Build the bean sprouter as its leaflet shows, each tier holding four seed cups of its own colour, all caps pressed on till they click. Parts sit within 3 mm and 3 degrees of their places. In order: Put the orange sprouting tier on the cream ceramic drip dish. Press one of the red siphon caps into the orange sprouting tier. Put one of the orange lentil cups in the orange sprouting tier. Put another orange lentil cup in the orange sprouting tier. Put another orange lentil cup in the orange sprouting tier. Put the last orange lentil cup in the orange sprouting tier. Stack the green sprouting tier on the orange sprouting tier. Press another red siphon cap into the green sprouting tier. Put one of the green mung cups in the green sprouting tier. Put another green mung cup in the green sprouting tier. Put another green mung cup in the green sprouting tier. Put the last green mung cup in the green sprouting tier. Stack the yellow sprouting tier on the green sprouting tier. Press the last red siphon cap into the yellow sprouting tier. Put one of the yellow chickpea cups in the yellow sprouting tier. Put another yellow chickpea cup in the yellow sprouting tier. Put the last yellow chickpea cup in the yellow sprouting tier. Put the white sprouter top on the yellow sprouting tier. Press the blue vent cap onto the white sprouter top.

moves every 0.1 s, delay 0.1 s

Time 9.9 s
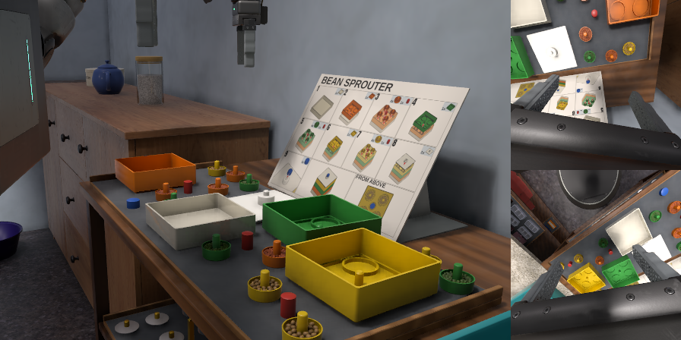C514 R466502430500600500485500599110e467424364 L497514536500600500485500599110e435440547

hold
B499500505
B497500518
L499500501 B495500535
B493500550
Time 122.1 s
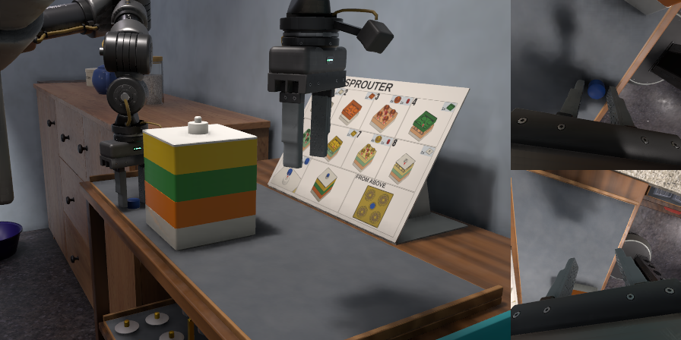C514 R518535398500600500448500414060e501452340 L442581496500600500428500431036e431484549

L500501500
hold
L500500500500500500464
hold
hold
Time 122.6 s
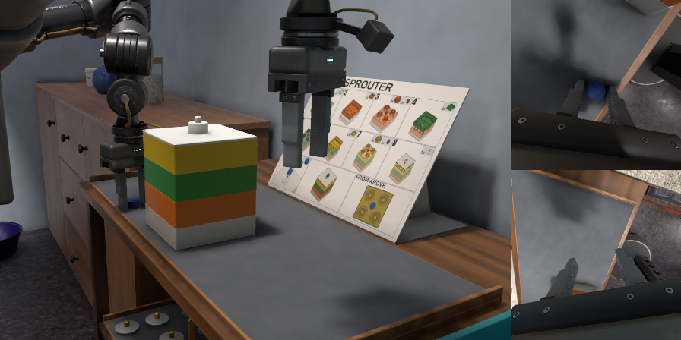C514 R518535398500600500448500414060e501452340 L442582496500600500428500431026e432484549

hold
L500498500
L500492500
L500483500
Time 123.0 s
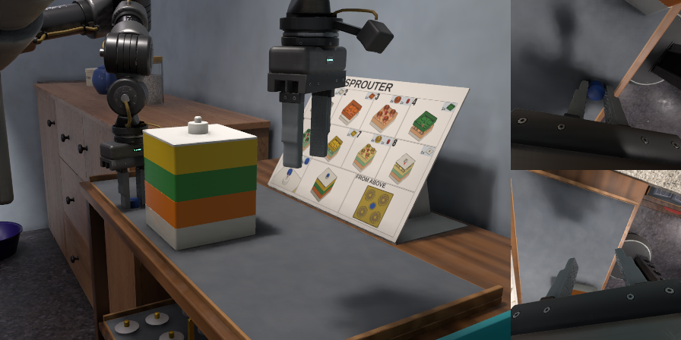C514 R518535398500600500448500414060e501452340 L442580496500600500428500431025e431483549

L501468498
L504455495
L510451491e490456489
L516452486
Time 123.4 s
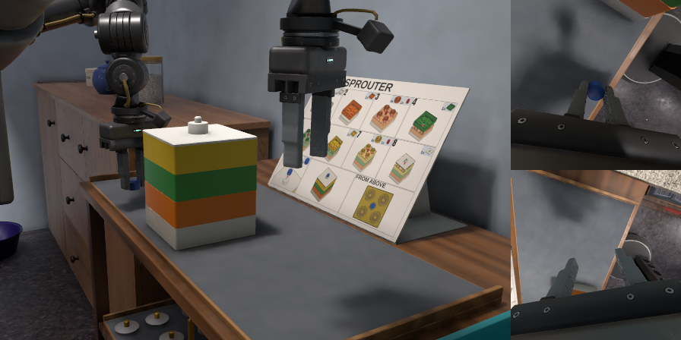C514 R518535398500600500448500414060e501452340 L444564494501600500428500431025e427469547

L520454482
L522455480
L523455480
L523456480
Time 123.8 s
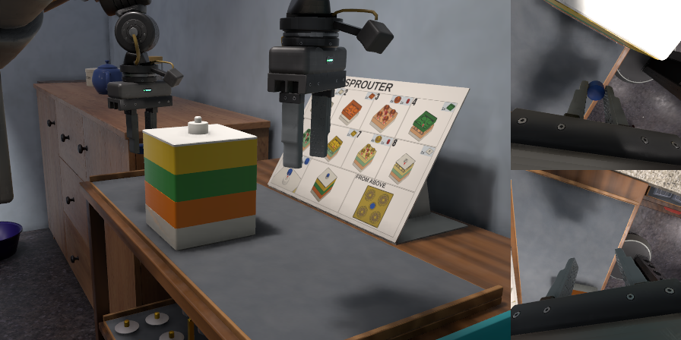C514 R518535398500600500448500414060e501452340 L452548488500600500428500431025e426455539

L525459478e500474472
L528465475e504477468
L533471471
L536478469
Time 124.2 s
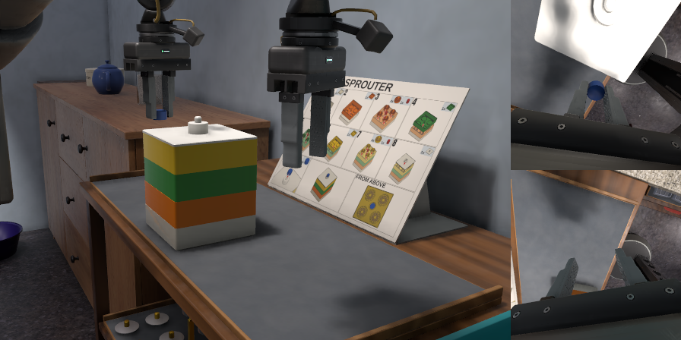C514 R518535398500600500448500414060e501452340 L465530477500600500428500431025e428446525

L536485468
L533491471e511490456
L523501480e507494469
L512508490e506501486
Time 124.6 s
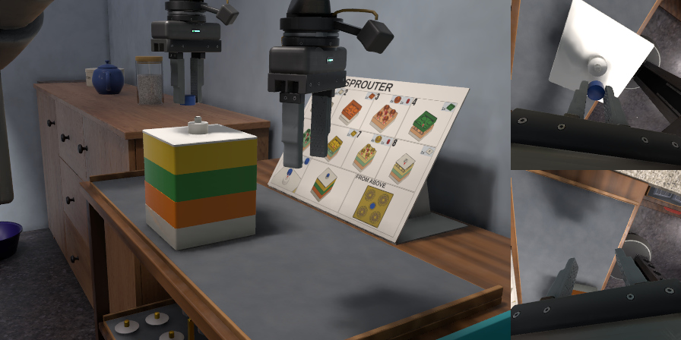C514 R518535398500600500448500414060e501452340 L477526466499600500428500431025e434443509

L504509498
hold
L499501501
hold
